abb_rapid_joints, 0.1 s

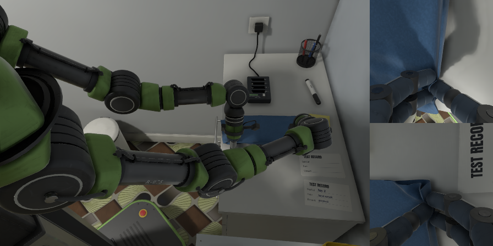R joints 14 36 46 47 -62 105, 723 -292 583, 10 10 -99, -69 -71 -14, 0, tips 0 -7 146, 12 4 147, -12 5 147. L joints -34 39 46 28 -90 78, 564 -133 584, 13 14 -98, -69 -70 -19, 0, tips 0 8 145, 12 -4 147, -12 -4 147. Torso joints 739. Camera 147 -516 1480, 30 51 -81, 77 -62 -11
T_ROB_R: MoveAbsJ [14.1,36.1,46.5,46.5,-62.5,105.4], vmax, fine, tool0;
T_ROB_R: g_MoveTo 0.0;
T_ROB_R: Set_thumb [0.0,-7.3,145.9];
T_ROB_R: Set_index [11.5,4.0,147.2];
T_ROB_R: Set_middle [-11.5,4.5,147.5];
T_ROB_L: MoveAbsJ [-33.9,38.7,45.5,28.2,-90.1,77.8], vmax, fine, tool0;
T_ROB_L: g_MoveTo 0.0;
T_ROB_L: Set_thumb [0.0,7.5,145.4];
T_ROB_L: Set_index [11.5,-4.2,147.0];
T_ROB_L: Set_middle [-11.5,-4.3,147.0];
Set_torso [739.0];

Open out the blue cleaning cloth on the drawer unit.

T_ROB_R: MoveAbsJ [14.6,36.2,47.0,46.7,-64.5,103.8], vmax, fine, tool0;
T_ROB_R: Set_thumb [0.0,5.5,140.1];
T_ROB_R: Set_index [11.5,-4.8,143.2];
T_ROB_R: Set_middle [-11.5,-5.4,143.2];
T_ROB_L: MoveAbsJ [-35.1,37.7,48.4,28.6,-89.8,81.3], vmax, fine, tool0;
T_ROB_L: Set_thumb [0.0,-4.7,139.8];
T_ROB_L: Set_index [11.5,5.7,142.1];
T_ROB_L: Set_middle [-11.5,5.6,142.2];
